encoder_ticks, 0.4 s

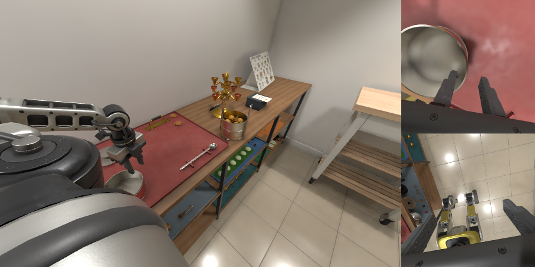R joints 152 34 -119 94 -41 99 -129, 370 -163 1253, 0 0 -100, 0 -100 0, 110. L joints 75 122 -100 127 -98 67 116, 180 476 889, 0 0 -100, 94 33 0, 37. Torso joints 428. Base. Head 45 38. Camera 101 61 1313, 56 56 -62, 71 -71 0
3773,2433,698,3115,1579,3172,577,110,2902,3431,906,3495,932,2808,3369,37,428,0,0,2048,2559,2480

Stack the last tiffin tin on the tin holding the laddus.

3773,2433,698,3116,1579,3172,577,110,2883,3397,835,3473,883,2731,3394,20,428,0,0,2048,2558,2480
